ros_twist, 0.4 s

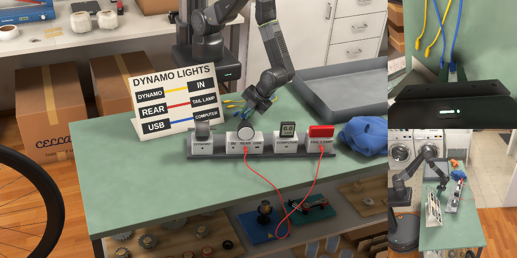R 484 7 20, -39 -27 -88, 72 50 -47, 18. Base. Camera 1861 -658 1041, -77 25 -59, 32 95 -1

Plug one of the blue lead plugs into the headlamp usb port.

twist: {linear: {x: -0.004, y: -0.002, z: -0.001}, angular: {x: 0.09, y: -0.16, z: 0.00}}
gripper: {position: 0.015}
cmd_vel: {linear: {x: 0.000, y: 0.000}, angular: {z: 0.000}}
